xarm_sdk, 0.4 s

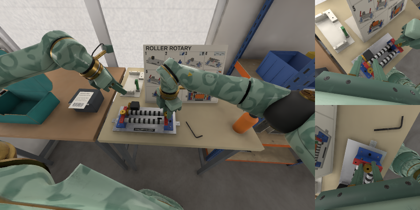R 447 91 82, 2 -1 -100, -65 -76 0, 23. L 431 292 179, 41 -29 -87, -56 -83 1, 32. Base. Head 20 49. Camera 151 27 488, 61 23 -76, 35 -94 0
right.set_servo_cartesian([447.0, 90.5, 82.3, -179.7, -1.1, -40.7])
right.set_gripper_position(180)
left.set_servo_cartesian([430.7, 291.7, 178.8, 179.3, -30.0, -33.7])
left.set_gripper_position(248)
base.move(0.0, 0.0, 0.0)
head.move(20.3, 49.3)

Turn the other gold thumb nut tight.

right.set_servo_cartesian([443.2, 89.1, 80.7, -179.1, -0.3, -92.2])
right.set_gripper_position(0)
left.set_servo_cartesian([430.6, 291.7, 178.9, 179.3, -30.1, -33.6])
head.move(20.2, 49.2)
